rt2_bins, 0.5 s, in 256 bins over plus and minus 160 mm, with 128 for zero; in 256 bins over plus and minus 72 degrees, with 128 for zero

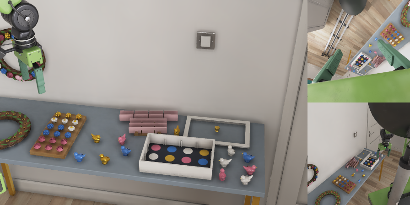R 395 -27 593, 0 0 -100, 8 100 0, 104. Base. Camera -164 -1198 1339, 57 60 -56, 72 -69 -2

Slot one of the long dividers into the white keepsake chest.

0 187 142 99 128 128 115 171 128 128 128
